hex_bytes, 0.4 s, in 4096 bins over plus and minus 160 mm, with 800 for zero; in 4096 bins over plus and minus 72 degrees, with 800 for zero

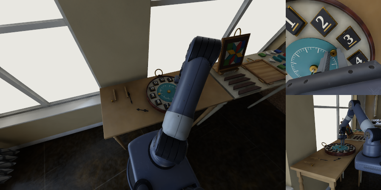R 297 682 561, 0 100 0, 99 0 -16, 22. Base. Camera 734, 0 81 58, 100 0 0

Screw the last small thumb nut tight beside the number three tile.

7F67FF7F87FF7FD758B1A800800800
